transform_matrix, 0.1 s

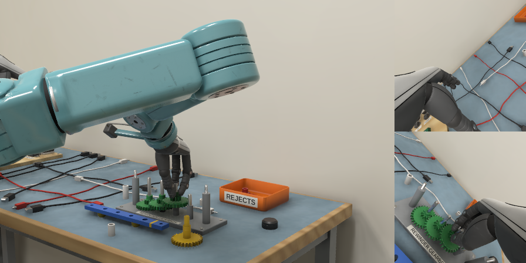R 530 -162 65, 7 1 -100, 99 14 7, 4, tips 15 38 124, 24 56 125, 6 56 125. L 460 292 206, 0 0 -100, -100 0 0, 96, tips 15 12 123, 21 -106 124, 4 -106 125. Base. Camera -269 -860 375, 77 61 -17, 62 -78 -1
right matrix: -0.143 0.987 0.072 0.530 0.990 0.142 0.012 -0.162 0.002 0.073 -0.997 0.065; gripper: 0.004; thumb: 0.015 0.038 0.124; index: 0.024 0.056 0.125; middle: 0.006 0.056 0.125
left matrix: 0.001 -1.000 -0.001 0.460 -1.000 -0.001 -0.001 0.292 0.001 0.001 -1.000 0.206; gripper: 0.096; thumb: 0.015 0.012 0.123; index: 0.021 -0.106 0.124; middle: 0.004 -0.106 0.125
base: 0.000 0.000 0.000

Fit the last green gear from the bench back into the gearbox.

right matrix: -0.254 0.965 0.070 0.530 0.967 0.253 0.020 -0.162 0.002 0.073 -0.997 0.062; gripper: 0.000; thumb: 0.015 0.047 0.121; index: 0.023 0.052 0.123; middle: 0.006 0.051 0.122
left matrix: 0.001 -1.000 -0.001 0.460 -1.000 -0.001 0.000 0.292 0.000 0.001 -1.000 0.206
